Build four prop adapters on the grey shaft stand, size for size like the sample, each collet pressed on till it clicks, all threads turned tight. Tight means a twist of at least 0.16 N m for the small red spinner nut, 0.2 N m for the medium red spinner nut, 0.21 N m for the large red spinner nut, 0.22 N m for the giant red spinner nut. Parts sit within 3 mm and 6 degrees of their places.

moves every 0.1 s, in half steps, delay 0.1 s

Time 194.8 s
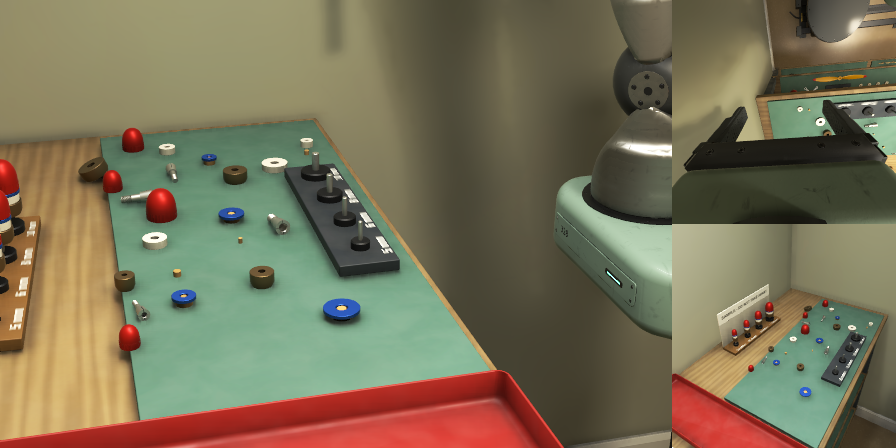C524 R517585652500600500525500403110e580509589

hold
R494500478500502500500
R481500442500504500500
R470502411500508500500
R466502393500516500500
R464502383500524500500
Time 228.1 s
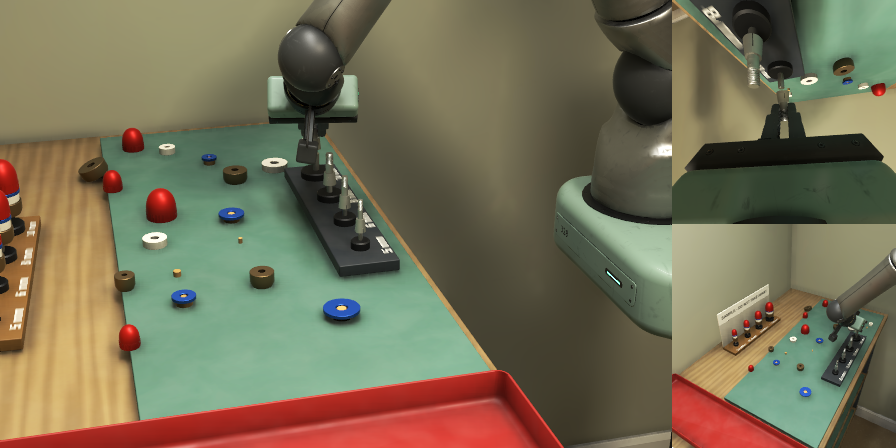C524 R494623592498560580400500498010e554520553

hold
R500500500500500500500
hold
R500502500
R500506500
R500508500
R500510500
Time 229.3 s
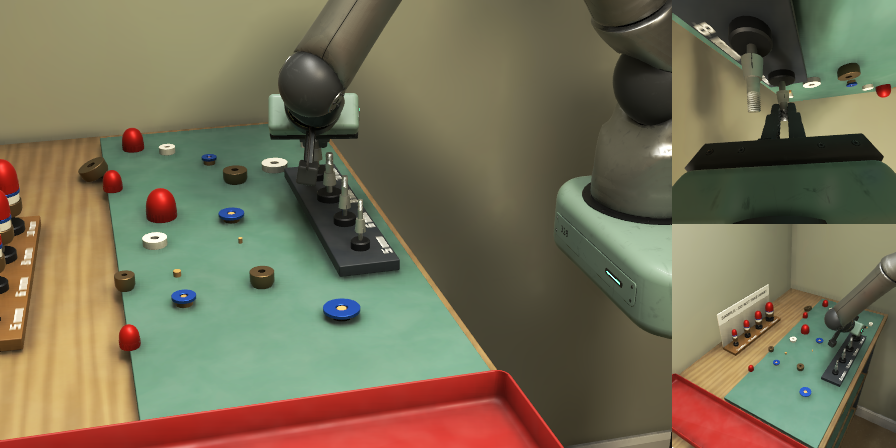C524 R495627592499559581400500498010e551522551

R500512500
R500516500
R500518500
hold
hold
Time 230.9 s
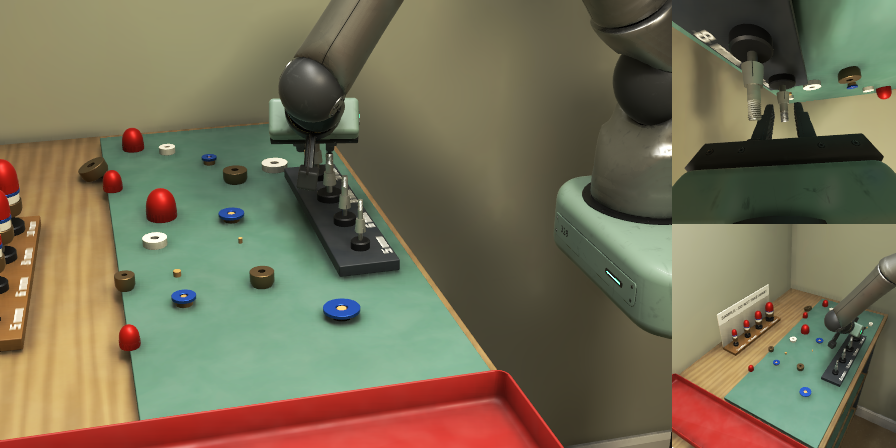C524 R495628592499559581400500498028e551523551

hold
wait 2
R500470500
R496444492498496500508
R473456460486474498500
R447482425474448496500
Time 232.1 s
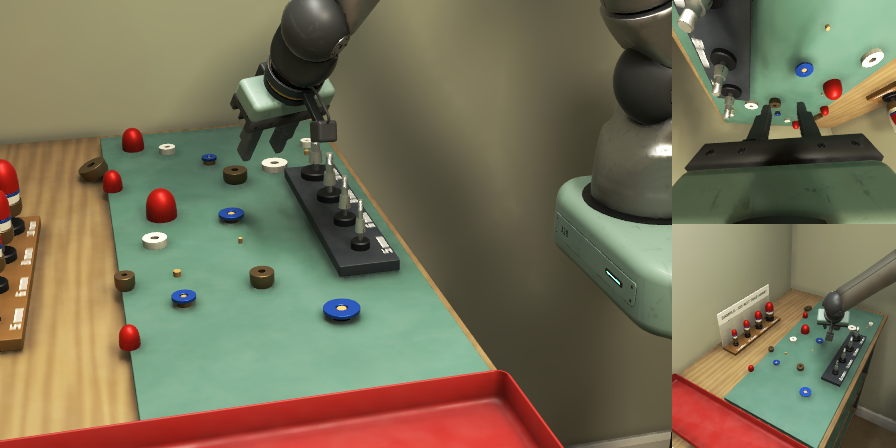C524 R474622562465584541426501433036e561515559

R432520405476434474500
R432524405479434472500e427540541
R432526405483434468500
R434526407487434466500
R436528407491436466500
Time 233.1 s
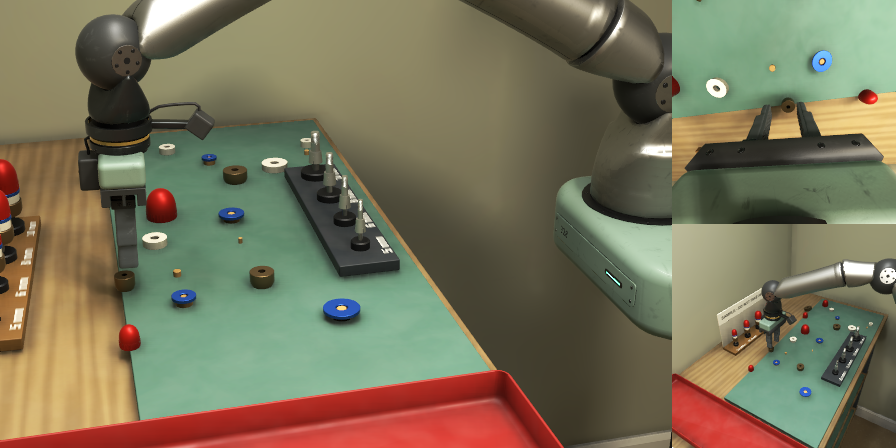C524 R443636518499600500523500403036e520555560

R498508496
R500500500500500500500
hold
hold
R500510500
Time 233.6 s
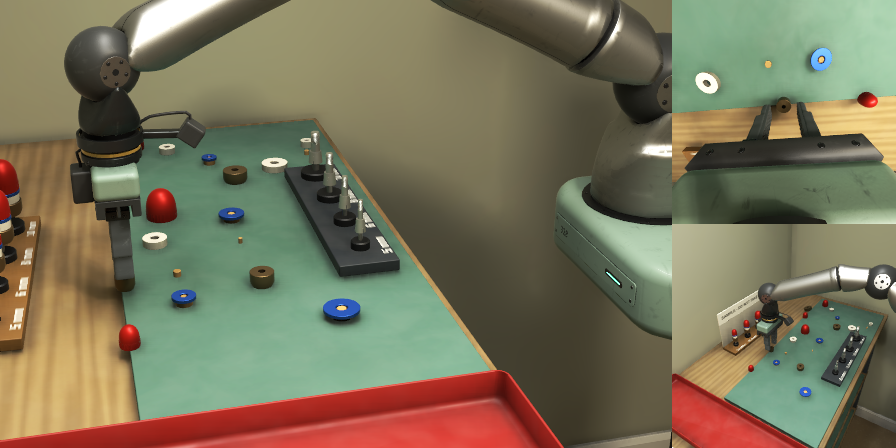C524 R443637517500600500525500403036e519556560

R500522500
R500522500
R500516500
R500512500
R500508500
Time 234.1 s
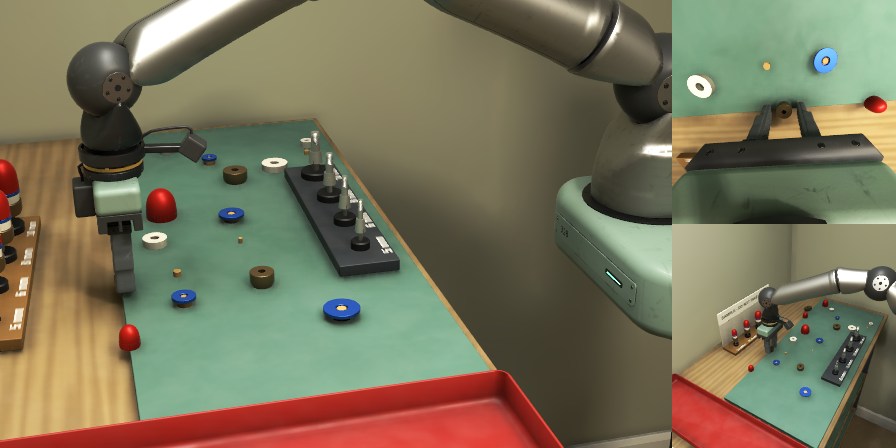C524 R443642517500600500524500403036e518558560

hold
R500502500500500500464
R500500500
hold
hold
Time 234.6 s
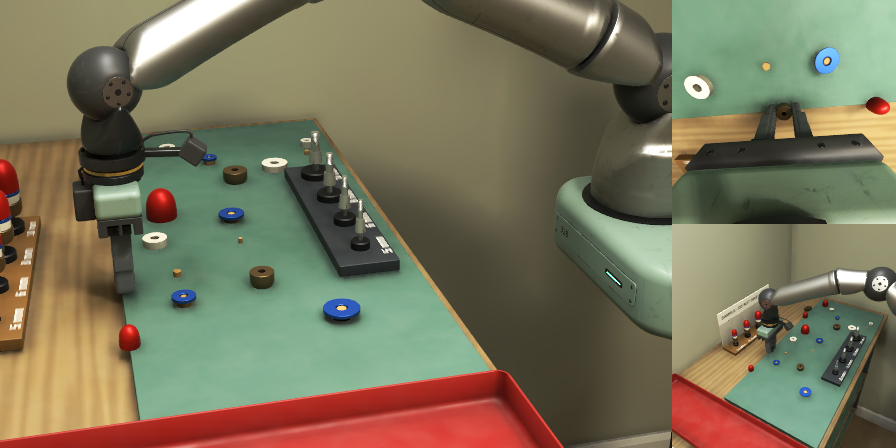C524 R443642517500600500524500403022e518558560

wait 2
R516478504
R536456509
R566448519e543422537
R590456524
R605458528
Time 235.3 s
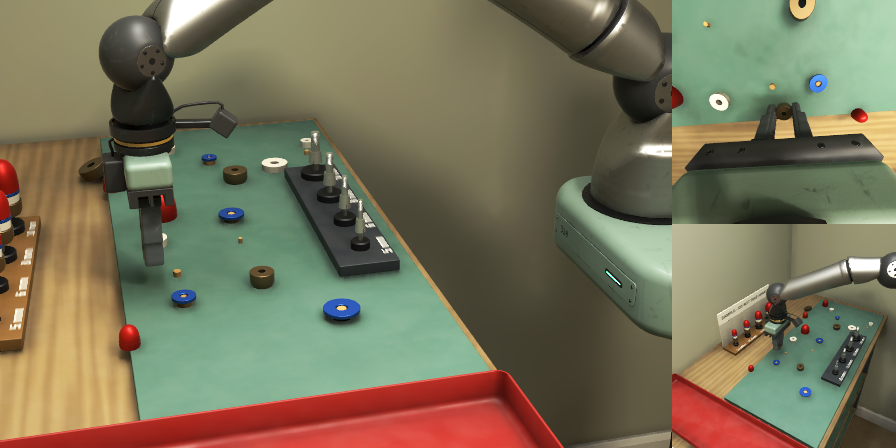C524 R456633521499600500524500403022e528541567

R609460528
R609464528
R609468528
R609470530
R609472530e592442518
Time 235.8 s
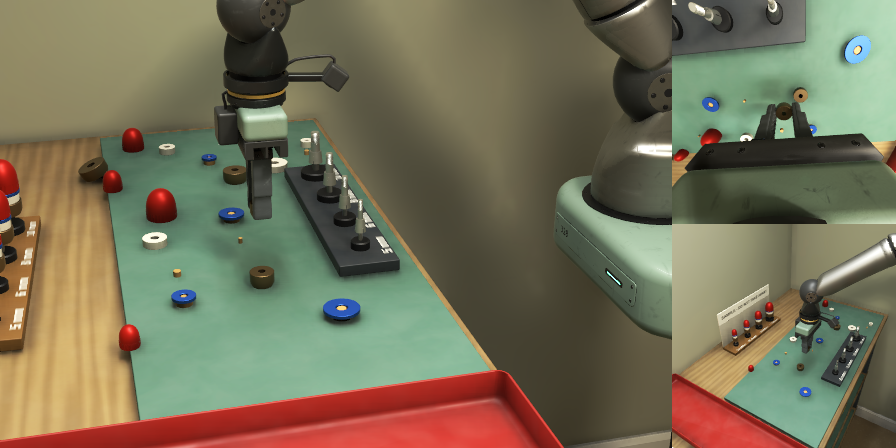C524 R487623529499600500525500403022e552519573

R605478528
R594488524
R570502517
R542514511
R518512506
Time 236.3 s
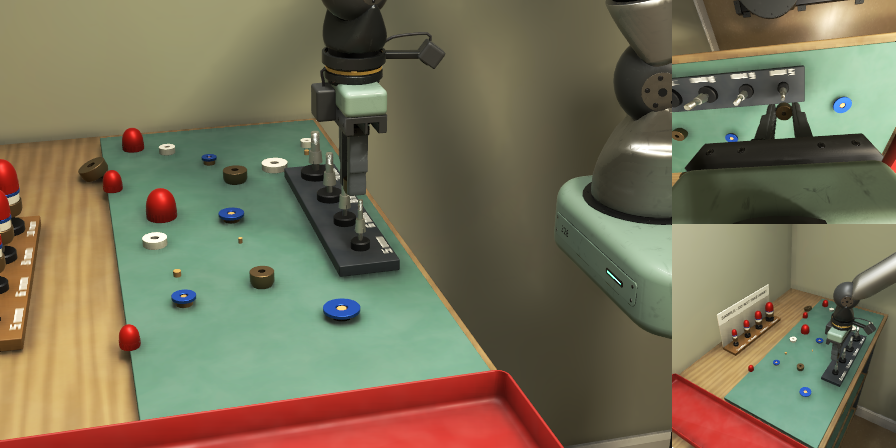C524 R508622535500600500524500403022e571510574

hold
hold
hold
hold
R498502500
R498506500
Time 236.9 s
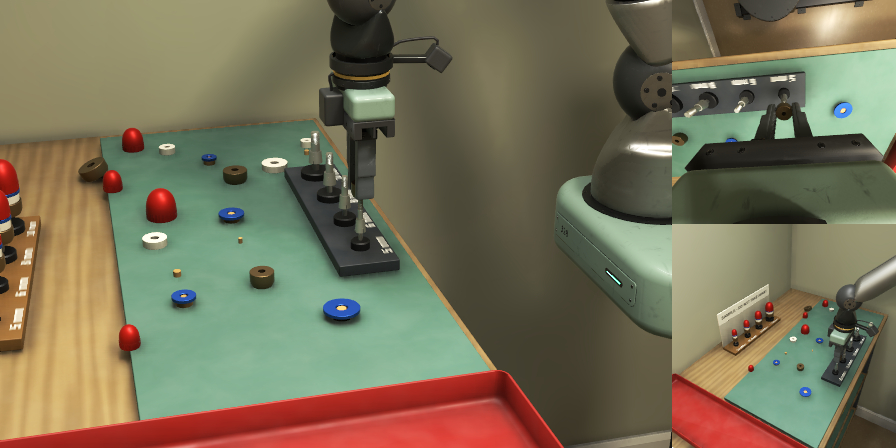C524 R509622535500600500524500403022e571510574

R500510500
R500510500
R500510500
R500510500
R500510500
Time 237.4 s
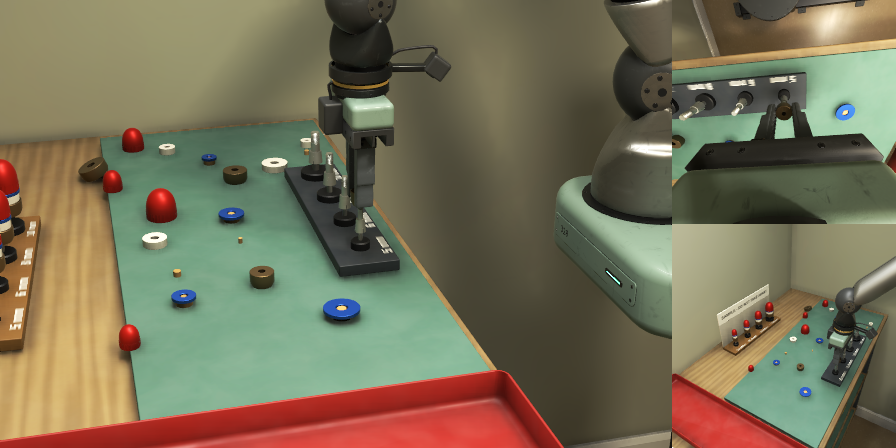C524 R509625535500600500525500403022e569511574

R500512500
R500512500
R500510500
R500510500
R500512500
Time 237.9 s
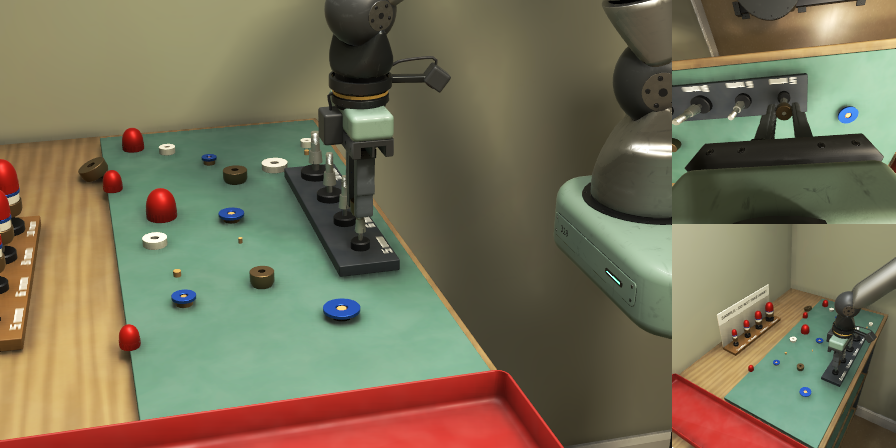C524 R509628535500600500524500403022e567512574

R500512500
R500510500
R500510500
R500510500
R500510500
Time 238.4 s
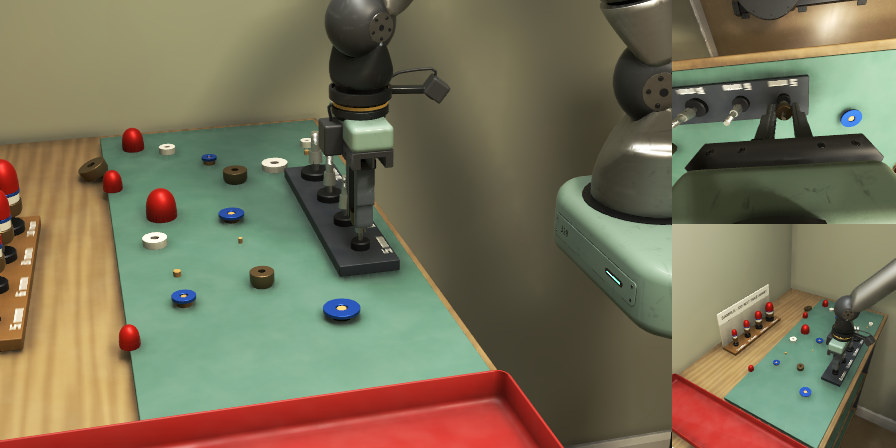C524 R509631535500600500524500403022e564513574

R500508500
hold
hold
R500500500500500500512
hold
hold
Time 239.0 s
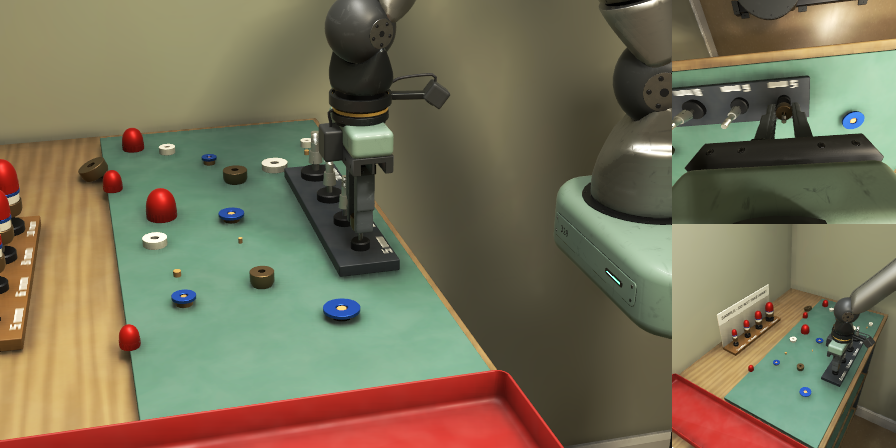C524 R509633535500600500525500403034e564513574

hold
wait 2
R500472500
R494446496
R470452483
R439476467500500500508
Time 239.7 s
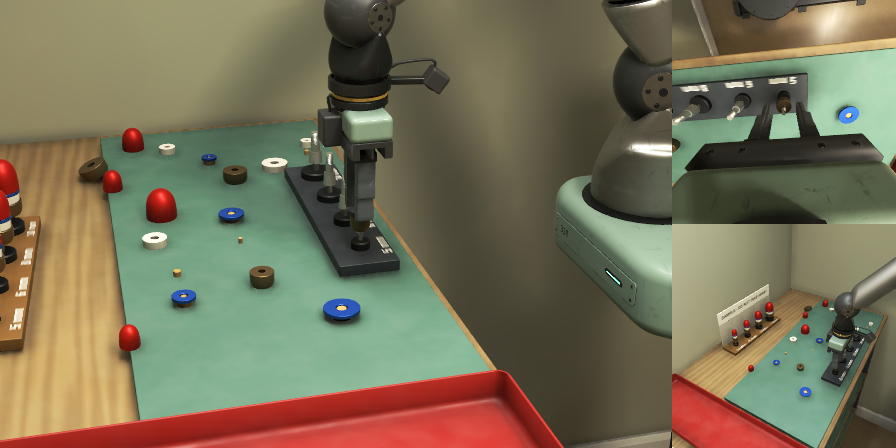C524 R508625534500600500525500403034e567512574

R419508455
R415530452e404554492
R419544455
R431548461
R453546473
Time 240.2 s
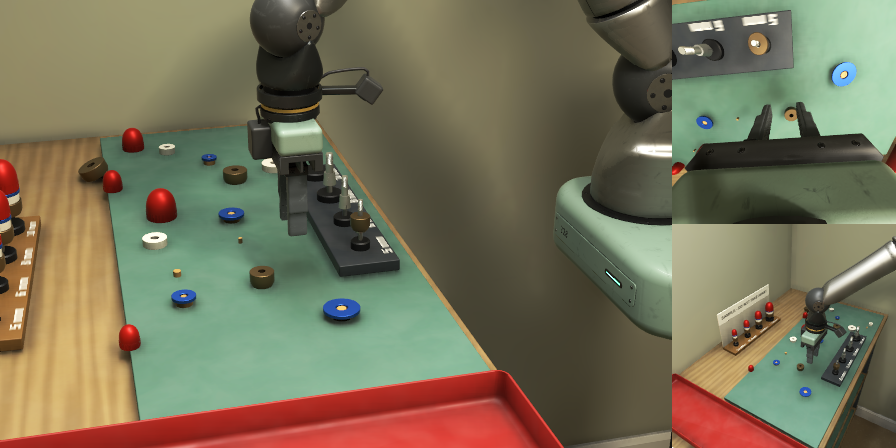C524 R486630522500600500524500403042e544525570

R474540486
R490522494
hold
hold
hold
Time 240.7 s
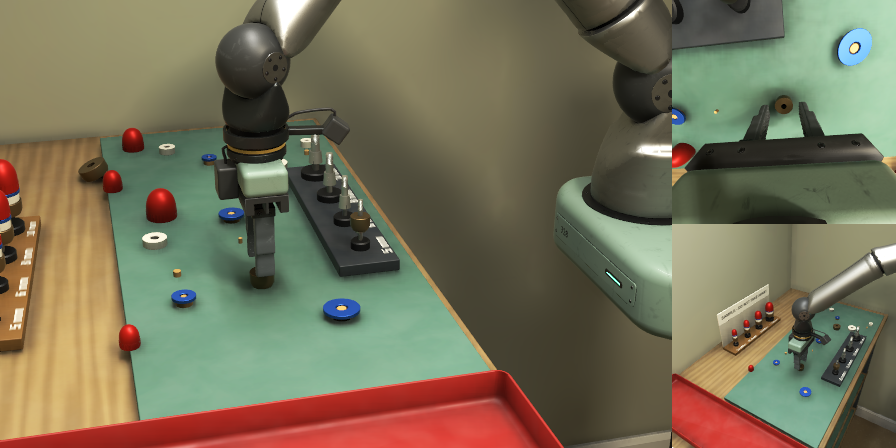C524 R481637519500600500524500403042e539529568

R500512500
R500522500
R500522500
R502516500
R502510500
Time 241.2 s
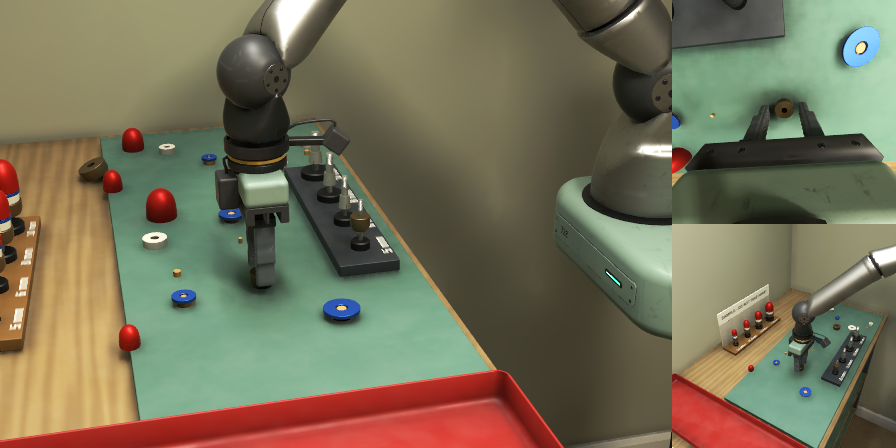C524 R481641519500600500524500403042e538531567

R500506500
R498504500
hold
hold
R502500500500500500460
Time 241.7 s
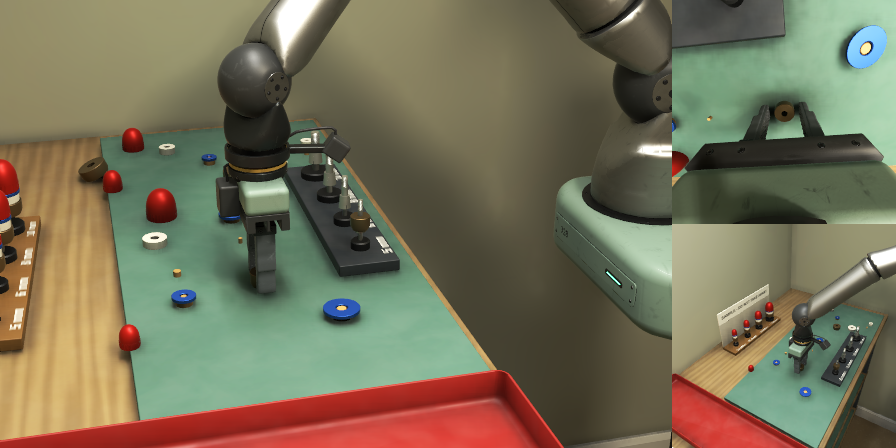C524 R481642519500600500524500403042e537531567

R500500500500500500460
R500500500500500500473
hold
hold
hold
R504470508
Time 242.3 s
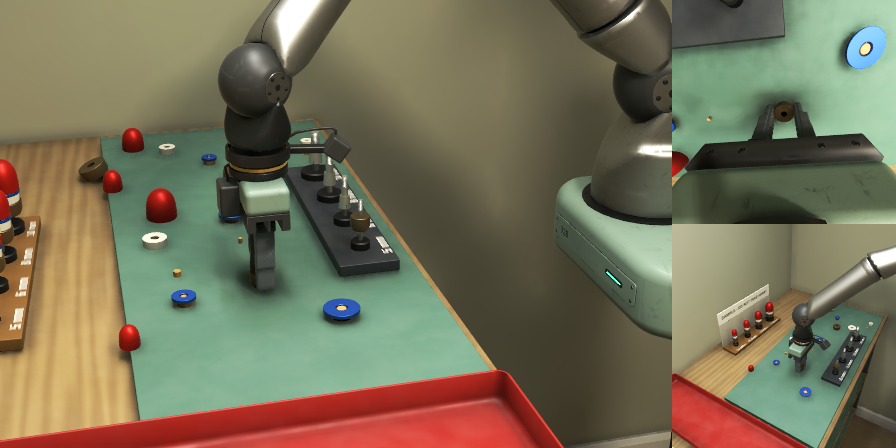C524 R481642519500600500524500403027e537531567

R514440520
R533428545
R547432569
R558440583
R564450589
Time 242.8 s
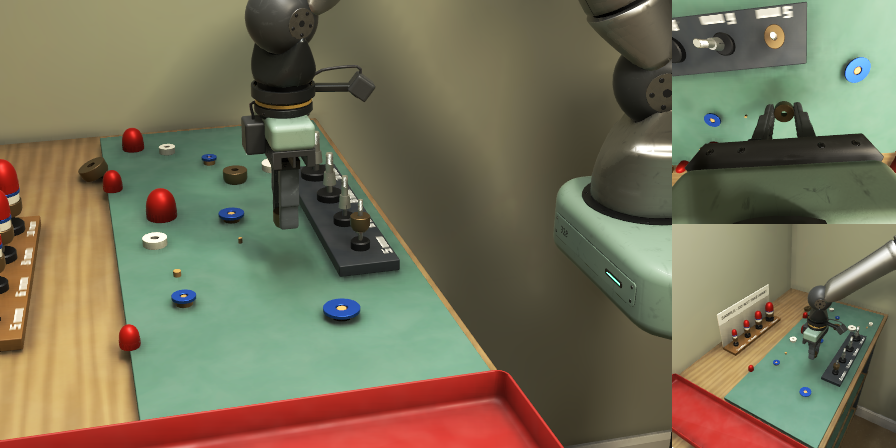C524 R491625534499600500524500403027e555517575

R562464589
R558478583
R543498559
R527514536
R510514516e500500510
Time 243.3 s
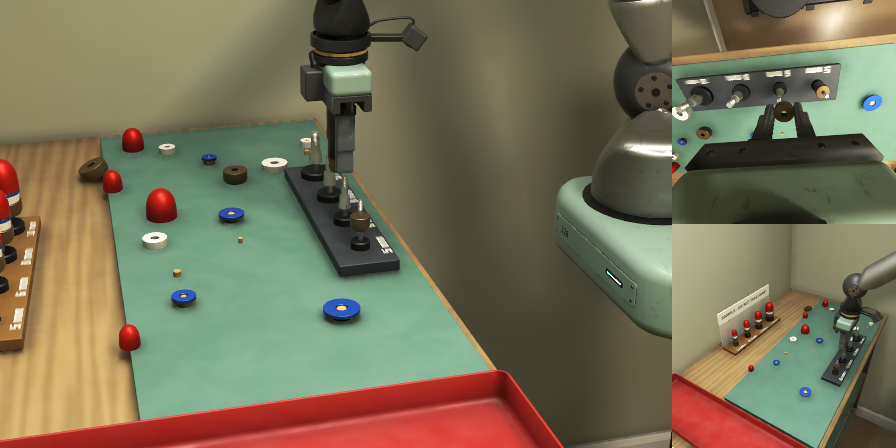C524 R504621552500600500525500403027e573510578

hold
R500500502
hold
hold
R498502500
hold
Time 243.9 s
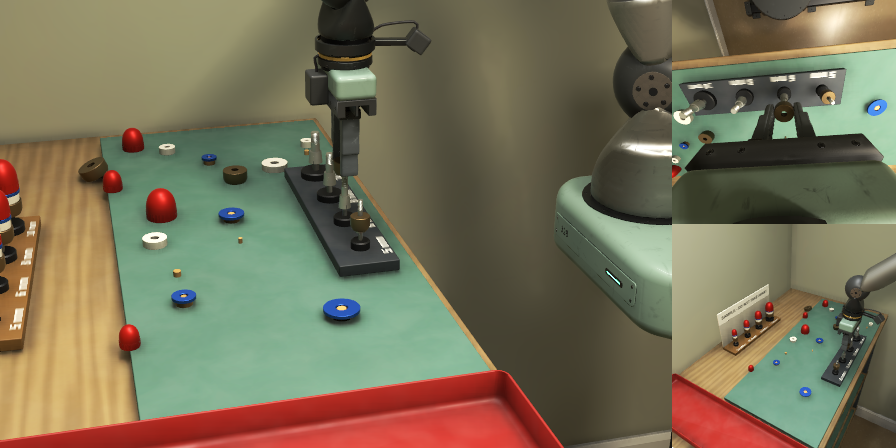C524 R505622553500600500524500403027e573510579

R500506500
R500510500
R500512500
R500512500
R502510500
